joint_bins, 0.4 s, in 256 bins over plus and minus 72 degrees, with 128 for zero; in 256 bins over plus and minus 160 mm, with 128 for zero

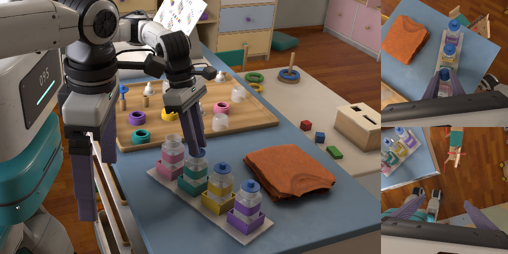R joints -12 134 45 123 -40 85 -126, 301 -219 323, 0 0 -100, 0 -100 0, 128. L joints 75 52 -70 122 -105 89 43, 446 177 138, 27 -12 -96, -40 -91 0, 29. Torso joints 298. Base. Camera 452 -757 760, -2 85 -52, 100 6 5

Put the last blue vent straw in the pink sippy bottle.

128 128 128 128 128 128 128 255 131 140 135 136 137 130 122 115 128 128 128 128
